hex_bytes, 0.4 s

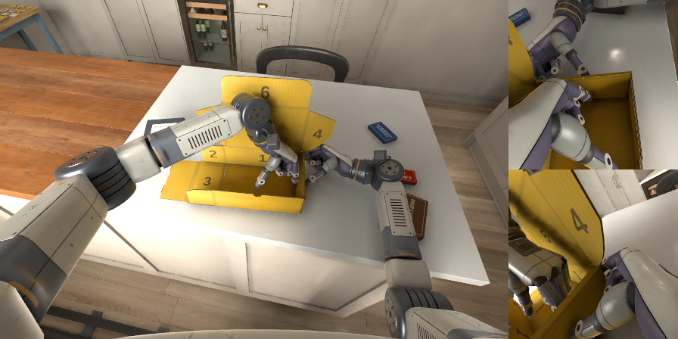R 132 536 431, -93 28 -22, -26 -12 96, 60, tips 15 -6 125, 15 94 127, 6 44 66, -10 42 59, -21 41 54. L 64 541 374, -15 93 -35, -93 -25 -27, 69, tips 15 12 123, 18 -101 125, 6 -43 74, -10 -40 66, -21 -39 60. Base. Head 0 52. Camera 592, 0 79 62, 100 0 0

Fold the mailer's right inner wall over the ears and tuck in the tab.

7FA8077FE80080080087C80080080080080080080080080080080080080080080079B7A9917B608809C13A98008008007ED7D37EC800800800800800800800800800800800800800800
